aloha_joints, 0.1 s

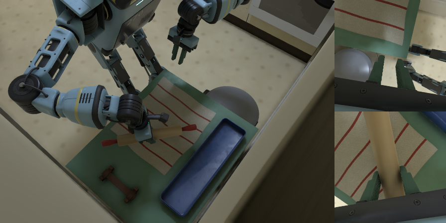R joints 103 75 -77 110 91 -78 -17, 476 -374 81, 16 19 -97, 78 -62 0, 39. L joints 106 14 -80 119 82 -84 14, 343 -59 107, 0 -30 -95, -100 0 1, 25. Torso joints 414. Base. Camera 782 -648 975, -32 38 -87, 77 64 0
[1.856, 0.246, -1.392, 2.083, 1.425, -1.467, 0.245, 0.22, 1.798, 1.308, -1.350, 1.928, 1.587, -1.354, -0.291, 0.35, 0.414, 0.000, 0.000, 0.000]

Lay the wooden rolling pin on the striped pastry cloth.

[1.856, 0.246, -1.392, 2.083, 1.425, -1.467, 0.245, 0.22, 1.788, 1.263, -1.344, 1.947, 1.606, -1.369, -0.387, 0.26, 0.414, 0.000, 0.000, 0.000]
